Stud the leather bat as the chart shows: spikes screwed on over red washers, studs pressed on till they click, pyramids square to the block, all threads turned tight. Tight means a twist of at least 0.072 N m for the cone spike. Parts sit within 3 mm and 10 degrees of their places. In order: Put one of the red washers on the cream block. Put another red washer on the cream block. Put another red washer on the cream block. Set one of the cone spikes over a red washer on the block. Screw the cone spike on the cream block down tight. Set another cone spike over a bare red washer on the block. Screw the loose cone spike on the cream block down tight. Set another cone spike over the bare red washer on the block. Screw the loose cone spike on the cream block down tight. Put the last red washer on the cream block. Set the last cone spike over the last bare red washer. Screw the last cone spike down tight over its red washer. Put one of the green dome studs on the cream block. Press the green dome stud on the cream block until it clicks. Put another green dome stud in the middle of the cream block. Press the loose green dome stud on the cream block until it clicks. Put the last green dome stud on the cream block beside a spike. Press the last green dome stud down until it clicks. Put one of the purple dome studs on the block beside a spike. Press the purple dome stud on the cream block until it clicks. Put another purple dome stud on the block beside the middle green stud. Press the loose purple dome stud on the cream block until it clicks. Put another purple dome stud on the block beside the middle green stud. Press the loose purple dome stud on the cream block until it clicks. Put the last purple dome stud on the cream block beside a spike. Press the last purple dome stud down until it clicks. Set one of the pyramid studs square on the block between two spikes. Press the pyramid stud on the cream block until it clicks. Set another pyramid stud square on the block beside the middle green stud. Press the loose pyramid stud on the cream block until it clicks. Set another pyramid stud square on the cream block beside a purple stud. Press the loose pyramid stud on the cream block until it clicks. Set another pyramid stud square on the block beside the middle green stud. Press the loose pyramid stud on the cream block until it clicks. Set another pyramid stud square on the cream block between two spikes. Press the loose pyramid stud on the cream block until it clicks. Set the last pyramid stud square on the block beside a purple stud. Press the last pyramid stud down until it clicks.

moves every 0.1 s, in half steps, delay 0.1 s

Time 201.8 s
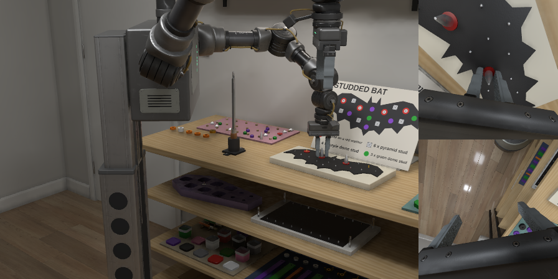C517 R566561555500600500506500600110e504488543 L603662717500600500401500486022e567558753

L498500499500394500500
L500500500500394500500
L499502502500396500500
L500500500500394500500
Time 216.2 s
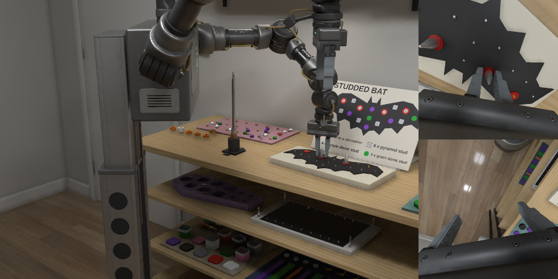C517 R566561555500600500506500600110e504488543 L603662717500600500401500514022e568555751

L500500500500394500500
L498500499500394500500
L498500499500396500500
L500500500500396500500
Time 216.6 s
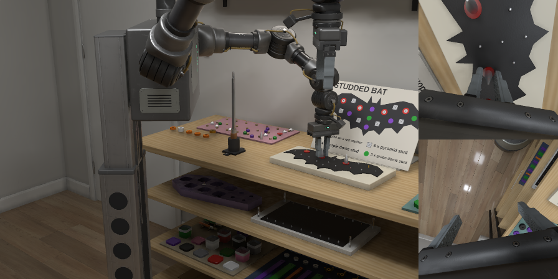C517 R566561555500600500506500600110e504488543 L603662717500600500419500441022e567561754

L500500500500394500500
L500500500501394498500
L500500500501394498500
L500500500500396500500
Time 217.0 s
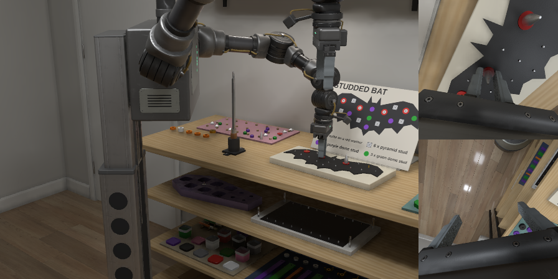C517 R566561555500600500506500600110e504488543 L603662717500600500475500403022e566566756

L500500500500396500500
L500500500500394500500e496518502
L500500500500394500500
L500500500500394500500e499504502
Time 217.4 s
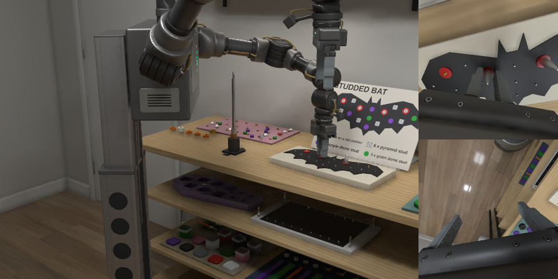C517 R566561555500600500506500600110e504488543 L603662717500600500558500419022e565570757

L499500502500394500500
L500498500500396500500e501498498
L500500500500394500500e501496498
L500500497500394500500e503492497
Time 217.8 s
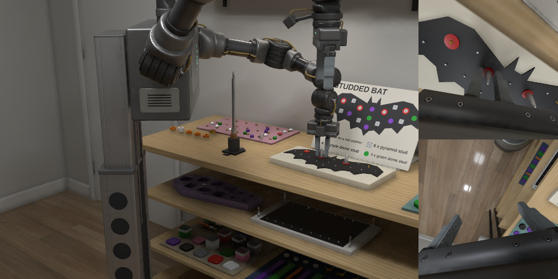C517 R566561555500600500506500600110e504488543 L603662717500600500596500473022e565570757

L497500500500394500500
L500498500500394500500e500498500
L499502502500394500500
L500500500500394500500e503494497
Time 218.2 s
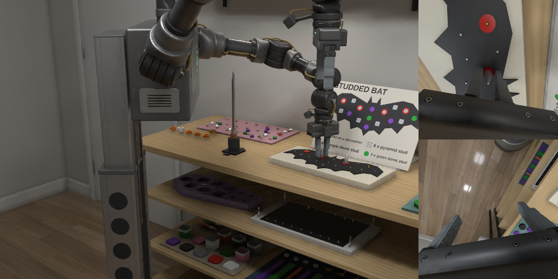C517 R566561555500600500506500600110e504488543 L603662717500600500582500557022e565571758

L500500500500394500500
L501498498500394500500e501494498
L499500502499396502500
L500498500500402500500
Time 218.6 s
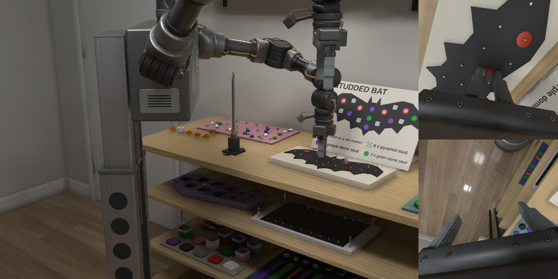C517 R566561555500600500506500600110e504488543 L603662717500600500529500596022e565571758

L499500502500436500500
hold
hold
L500500500500500500478
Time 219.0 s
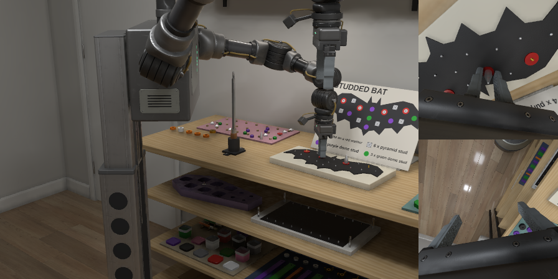C517 R566561555500600500506500600110e504488543 L603662717500600500501500600022e564572758

hold
hold
hold
L500500500500508500500
L500500500500544500500e503486497
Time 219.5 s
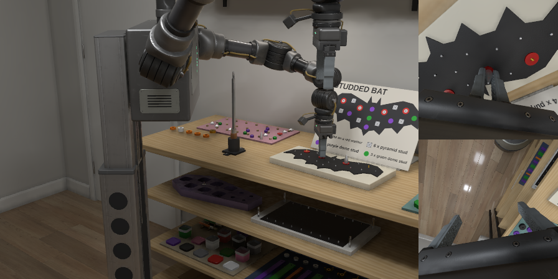C517 R566561555500600500506500600110e504488543 L603662717500600500503500600013e564572758

L500500500500582500500
L500500500500602500500
L500500500500606500500
L500500500500606500500e505474494
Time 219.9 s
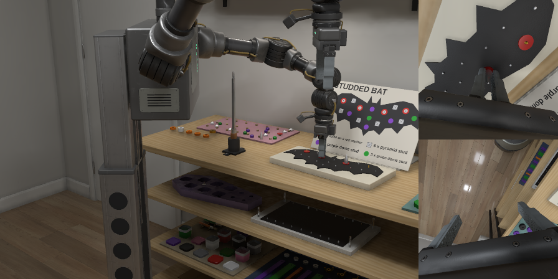C517 R566561555500600500506500600110e504488543 L603662717500600500557500582013e565568757

L500500500500606500500
L500500500500606500500
L500500500500606500500
L502500501500606500500
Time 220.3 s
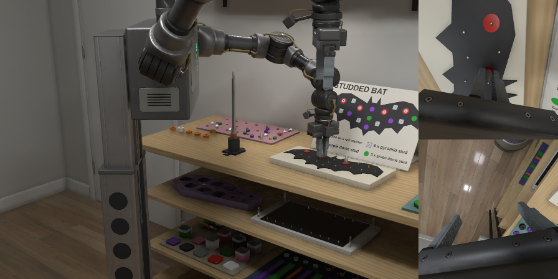C517 R566561555500600500506500600110e504488543 L603662717500600500598500518013e566564756

L502500501500604500500e505470488
L502500501500604500500
L502500501501606498500
L502500501501606498500
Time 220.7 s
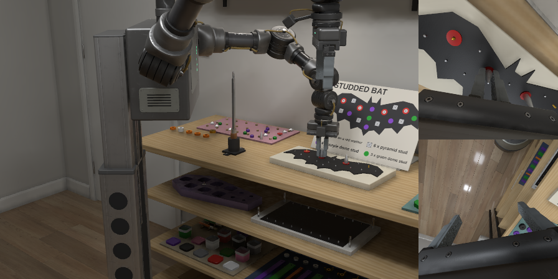C517 R566561555500600500506500600110e504488543 L603662717500600500577500437013e567558753

L502500501500606500500e504490493
L503500500500604500500
L503500500498604499500e500496500
L503500500498606499500e500500503
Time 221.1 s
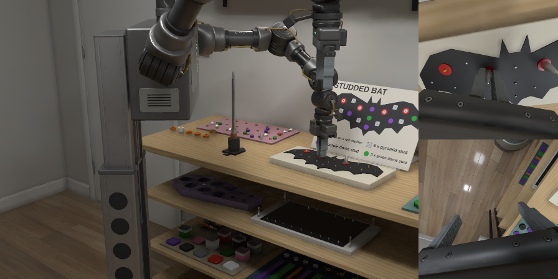C517 R566561555500600500506500600110e504488543 L603662717499600500520500402013e568556752

L503500500500606500500e498500499
L503500500500604500500e500504500
L503500500498604499500
L503500500498604499500e502498501
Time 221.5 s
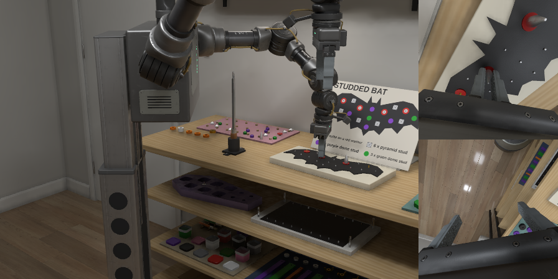C517 R566561555500600500506500600110e504488543 L603662717500600500438500421013e568556752

L503500500498606499500e503502503
L501498498500606500500e500500500
L501498498500606500500e501500498
L501498498500606500500e501500498
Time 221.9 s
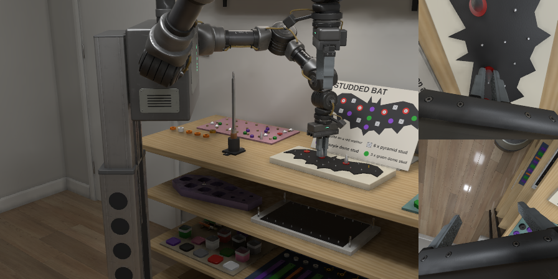C517 R566561555500600500506500600110e504488543 L603662717500600500401500488013e568556752

L501498498498606499500e502498501
Re499502502 L501498498500606500500
L501498498500598500510
L501498498500562500509
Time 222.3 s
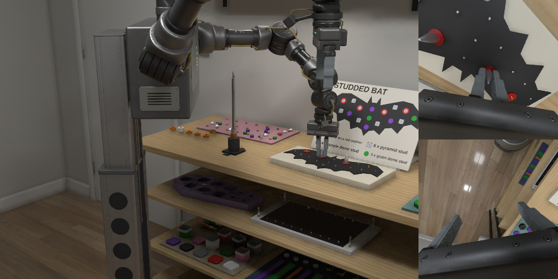C517 R566561555500600500506500600110e504488543 L603662717500600500415500553013e568554751

L501498498500524500500
hold
hold
hold
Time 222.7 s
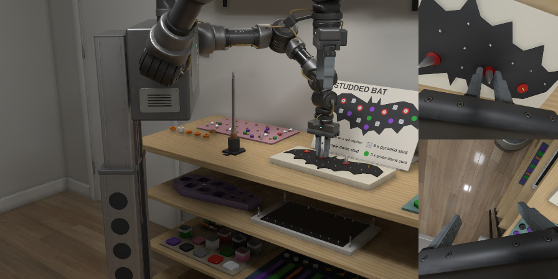C517 R566561555500600500506500600110e504488543 L603662717500600500426500568022e568553750

hold
hold
L499502502
hold
L499500502
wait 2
L500500500500456500500
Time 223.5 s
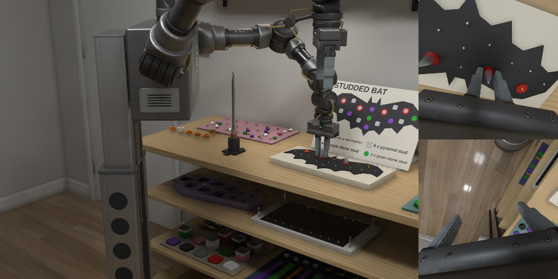C517 R566561555500600500506500600110e504488543 L603662717500600500426500568022e568553750

L500500500500414500500
L500500500500396500500
L498500499500394500500
L500500500500394500500
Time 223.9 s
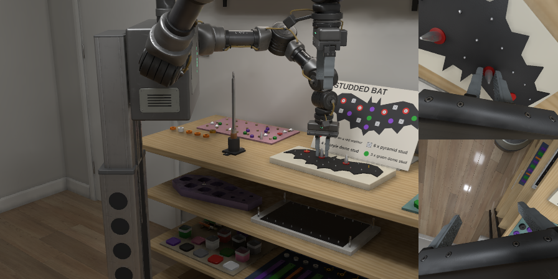C517 R566561555500600500506500600110e504488543 L603662717500600500401500515022e567558753

L500500500500394500500
L500500500500394500500
L498500499500396500500
L500500500500394500500
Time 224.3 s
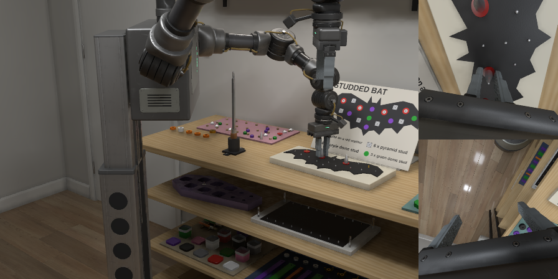C517 R566561555500600500506500600110e504488543 L603662717500600500420500441022e566564756

L500500500501394498500
L499500502500394500500
L500500500500394500500
L500500500500394500500e497516503
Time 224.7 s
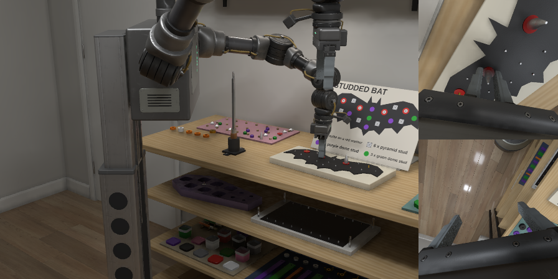C517 R566561555500600500506500600110e504488543 L603662717500600500484500401022e565569757

L500500500500394500500
L500500500500394500500e499504502
L500500500500394500500
L498498499500396500500e503498497
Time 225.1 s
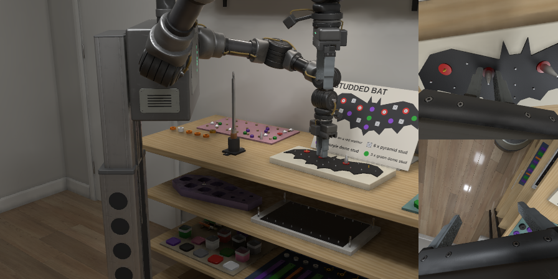C517 R566561555500600500506500600110e504488543 L603662717500600500566500425022e564571758

L497500500502394501500
L500500500500394500500e503498497
L500502500500394500500
L500498500500394500500e503492500
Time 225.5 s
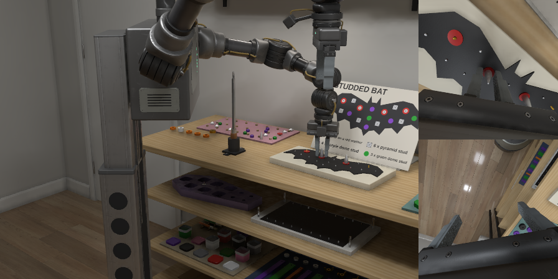C517 R566561555500600500506500600110e504488543 L603662717500600500598500482022e564571758

L499500502500394500500
L500498500500396500500e501496498
L500500500500394500500
L501500498500394500500e501498496
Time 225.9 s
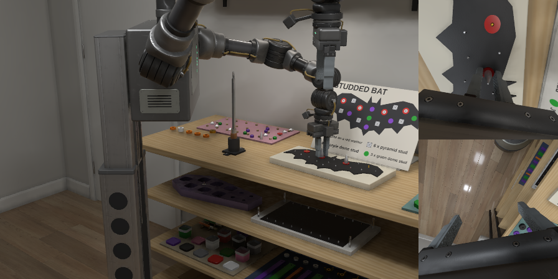C517 R566561555500600500506500600110e504488543 L603662717500600500583500556022e564571758

L499502502500394500500e501502498
L500498500500394500500e503492500
L499500502500402500500
L500498500500436500500
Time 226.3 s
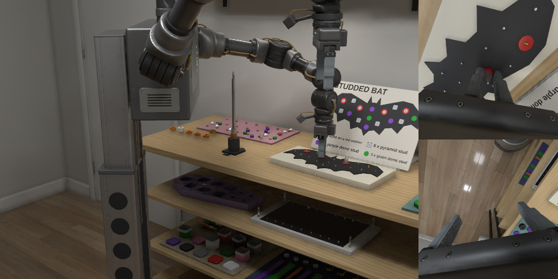C517 R566561555500600500506500600110e504488543 L603662717500600500511500599022e565571758

hold
hold
L500500500500500500478
hold
